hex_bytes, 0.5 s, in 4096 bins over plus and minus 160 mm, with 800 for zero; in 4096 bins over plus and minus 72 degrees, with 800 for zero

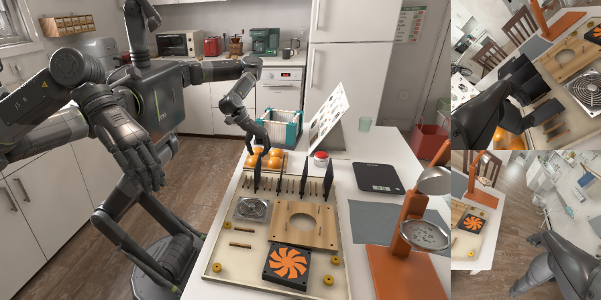R -185 293 466, 0 100 0, 78 0 -63, 96, tips 15 -12 123, 21 106 124, 4 106 125, -13 107 122, -28 104 102. L 97 540 967, 0 100 0, -97 0 26, 26, tips 15 -26 124, 24 -68 125, 7 -67 125, -10 -41 66, -21 -39 60. Base. Camera 1452, -3 47 88, 100 6 0

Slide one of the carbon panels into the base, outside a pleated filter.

8008008008008008000008008008008008008008008008008008008008008008007E88078858027FF7F2C638017D9801800834800800827800800800800800800800800800800
